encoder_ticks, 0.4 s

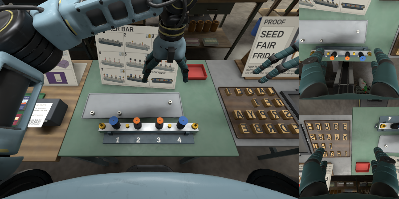R joints 5 117 6 109 -61 91 109, 385 -402 288, 0 1 -100, 0 100 1, 112, tips 19 -66 131, 19 66 131, -19 66 131, -19 -66 131. L joints 100 7 -79 87 -80 102 -7, 408 -52 264, 0 0 -100, 0 -100 0, 112, tips 19 66 131, 19 -66 131, -19 -66 131, -19 66 131. Torso joints 735. Base. Head 0 57. Camera 123 -2 561, 54 0 -84, 0 -100 0
2105,3377,2111,3289,1355,3081,3293,112,19,-66,131,19,66,131,-19,66,131,-19,-66,131,3191,2123,1144,3040,1137,3209,1964,112,19,66,131,19,-66,131,-19,-66,131,-19,66,131,735,0,0,2048,2047,2700

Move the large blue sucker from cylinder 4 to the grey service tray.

2246,3278,1982,3331,1348,3079,3240,112,19,-66,131,19,66,131,-19,66,131,-19,-66,131,3191,2123,1143,3040,1137,3209,1964,112,19,66,131,19,-66,131,-19,-66,131,-19,66,131,735,0,0,2048,2045,2700
